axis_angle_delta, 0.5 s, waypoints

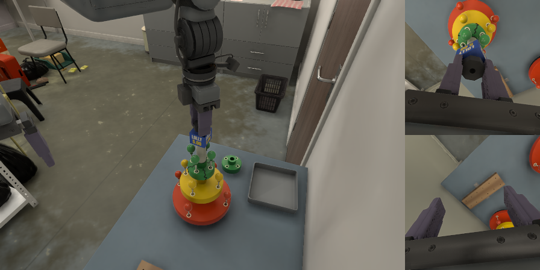R 376 -380 1149, 0 0 -100, 0 100 0, 94. L 407 -24 1085, 0 0 -100, 98 -22 0, 33. Base. Camera 744 -276 1429, -59 45 -67, 61 79 -1

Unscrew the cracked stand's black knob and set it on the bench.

left position: 0.0 0.0 0.2; rotation: 0.00 0.00 1.00 58.4; gripper: 2.5
base: 0.0 0.0 0.0
